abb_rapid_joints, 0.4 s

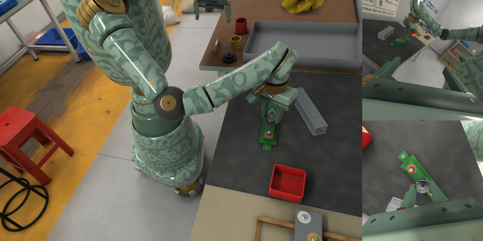R joints 45 39 -33 86 96 -128 -164, 509 -334 57, 0 0 -100, -80 60 0, 35. L joints 53 62 -75 132 121 -24 147, 334 48 199, 7 -96 -28, -94 -15 31, 110. Torso joints 346. Base. Camera 398 -884 682, -20 64 -74, 98 10 -18
T_ROB_R: MoveAbsJ [45.1,38.8,-33.3,85.8,96.1,-128.0,-164.3], vmax, fine, tool0;
T_ROB_R: g_MoveTo 34.6;
T_ROB_L: MoveAbsJ [53.5,62.0,-74.9,131.8,120.9,-24.3,147.2], vmax, fine, tool0;
T_ROB_L: g_MoveTo 110.0;
Set_torso [346.2];
Set_base [0.0,0.0,0.0];

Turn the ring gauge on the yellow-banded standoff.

T_ROB_R: MoveAbsJ [44.4,38.4,-33.0,85.1,94.6,-126.7,-165.7], vmax, fine, tool0;
T_ROB_R: g_MoveTo 25.4;
Set_base [0.1,-0.1,0.0];
